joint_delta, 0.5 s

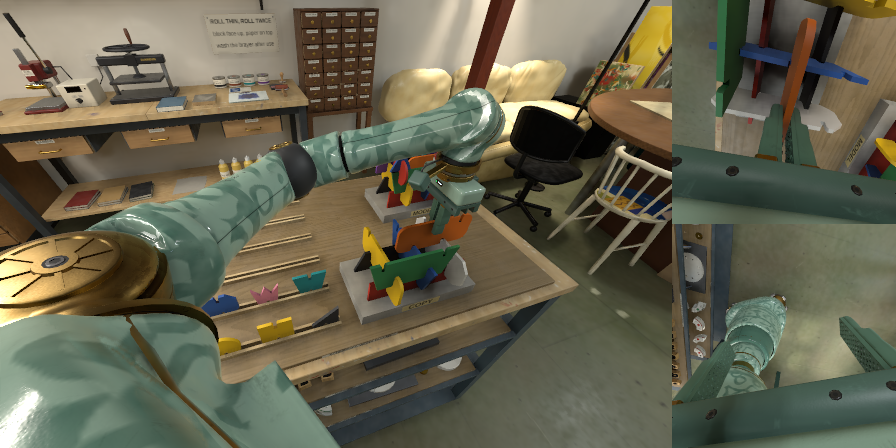R joints 150 63 -124 124 154 -112 91, 354 -290 293, 0 0 -100, 0 -100 0, 110. L joints 83 33 -64 85 128 -136 73, 537 204 175, 0 0 -100, 45 89 0, 5. Torso joints 358. Base. Head 46 41. Camera 118 61 523, 52 54 -66, 72 -69 0

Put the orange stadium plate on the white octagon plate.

L482499505502478512489495 B500500500
